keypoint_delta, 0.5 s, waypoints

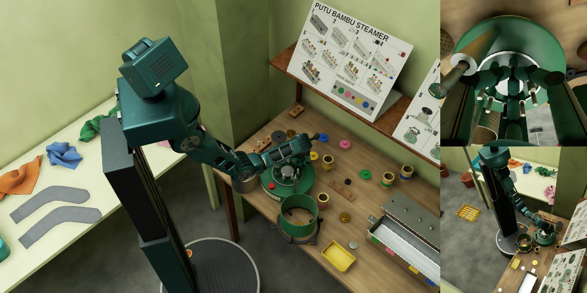R 171 1533 1063, 0 100 0, -1 0 -100, 6, tips 0 -13 151, 9 5 150, -9 5 150. Base. Camera 1648, -8 79 61, 99 11 0

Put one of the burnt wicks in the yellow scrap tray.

R503462496501501492502500504t500511494i487492492m513492492 B500500500
